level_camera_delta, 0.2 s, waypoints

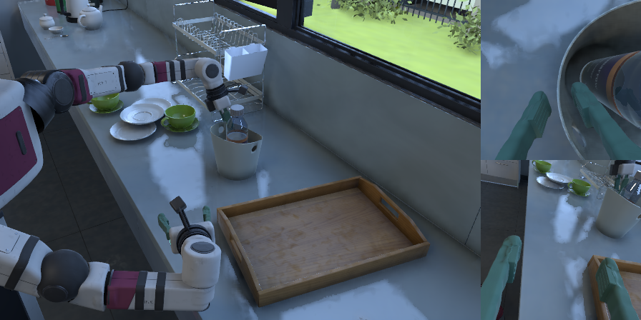R -120 631 718, -26 30 92, 96 1 27, 85. L -29 680 1214, 31 95 -5, 29 -15 -95, 26. Camera 794, 0 55 83, 100 -1 0

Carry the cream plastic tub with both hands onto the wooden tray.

R500500500 L500500500500500500474
